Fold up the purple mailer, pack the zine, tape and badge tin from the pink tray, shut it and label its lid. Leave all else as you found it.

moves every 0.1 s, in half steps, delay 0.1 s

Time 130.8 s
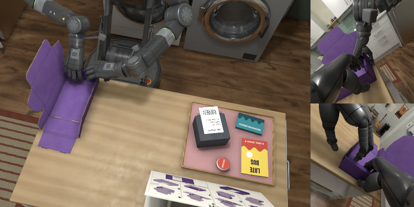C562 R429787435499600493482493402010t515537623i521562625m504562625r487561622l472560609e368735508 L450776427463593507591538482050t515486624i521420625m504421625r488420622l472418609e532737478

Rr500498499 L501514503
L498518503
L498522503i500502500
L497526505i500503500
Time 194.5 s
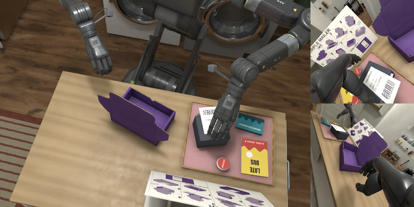C562 R459757425513597477548474416030t515524624i521569625m504569625r488570622l472572609e405742521 L566757369501600500540499592096t515517620i521389621m504389622r487388618l472390599e640700436

L530500484498460499500
L531500483498460499500
L530502484499460497500
L528502483501460498500
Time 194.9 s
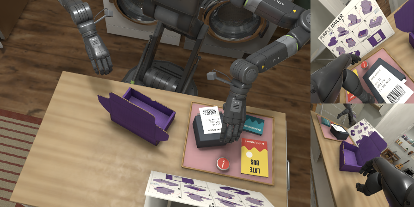C562 R459757425513597477548474416030t515524624i521569625m504569625r488570622l472572609e405742521 L573758365502600500513500599096t515517620i521389621m504389622r487388619l472390599e640701435

L528502483500460500500
L531500483500460500500
L531500483499460497500
L530500484499460497500e487520487
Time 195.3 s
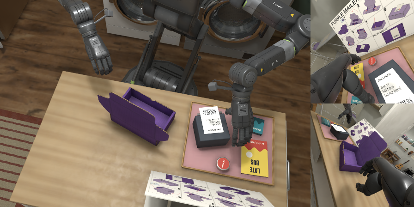C562 R459757425513597477548474416030t515524624i521569625m504569625r488570622l472572609e405742521 L579758362501600501484499599096t515517620i521389621m504389622r487388619l472390599e639706434

L530502484499460497500e488524489
L531500483498460499500e485524487
L529504486501460498500
L530502484501460498500
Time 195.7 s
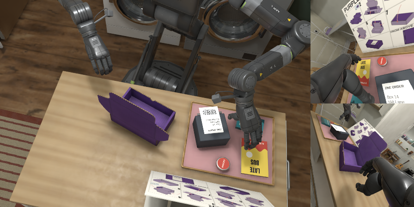C562 R459757425513597477548474416030t515524624i521569625m504569625r488570622l472572609e405742521 L586759358502600501457500590096t515517620i521389621m504389622r487388619l472390599e636711431

L530500484501462498500
L531500483498460499500
L530500484498460499500
L530502484499460497500
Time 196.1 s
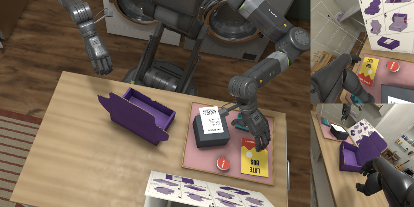C562 R459757425513597477548474416030t515524624i521569625m504569625r488570622l472572609e405742521 L593759355502600502433500574096t515517620i521389621m504389622r487388619l472390599e632716428

L528502483499460497500
L528502483499460497500
L530500484498460499500
L530500484500462500500
